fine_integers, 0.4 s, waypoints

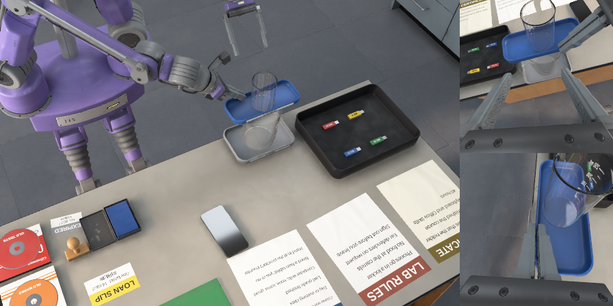R 315 377 185, 0 71 -71, 100 0 0, 3. L 225 457 262, 71 -5 -70, -15 -99 -7, 80. Camera 1191 -144 1302, -51 29 -81, 46 89 2
31509,37674,18500,-17640,-17579,-7274,306,22483,45708,26151,-28777,2548,-12039,7995

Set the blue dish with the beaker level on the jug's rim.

31512,37688,16871,-17640,-17579,-7274,0,22452,45698,26173,-28776,2549,-12040,7995
